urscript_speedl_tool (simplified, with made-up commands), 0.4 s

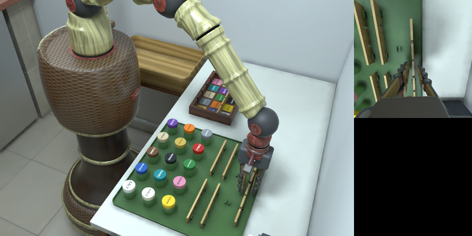R 234 915 702, -1 100 0, 91 1 -41, 24. Camera 1702, 0 66 75, 100 0 0

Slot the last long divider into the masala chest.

speedl(in_tool([-0.001, 0.000, 0.010, 0.00, 0.00, 0.00]), a=5)
rq_move(255)
